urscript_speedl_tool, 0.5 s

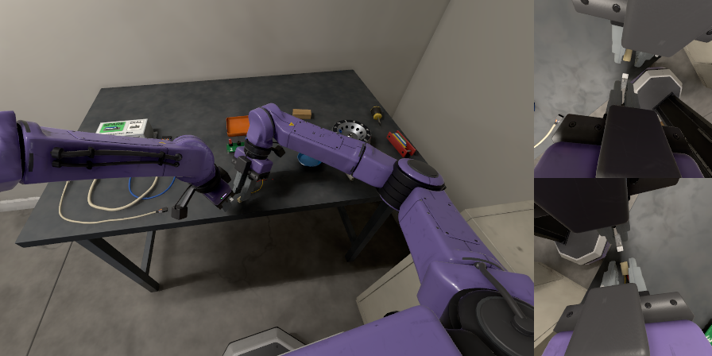R -72 533 383, -34 86 -37, -74 0 68, 22. L -113 521 339, 14 98 15, 74 -1 -68, 9. Camera 567, 0 77 63, 100 0 0

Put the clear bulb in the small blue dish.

speedl(in_tool([0.035, 0.002, 0.008, 0.00, 0.00, 0.00]), a=5) # right
rq_move(196) # right
speedl(in_tool([0.000, 0.000, 0.000, 0.00, 0.00, 0.00]), a=5) # left
rq_move(238) # left
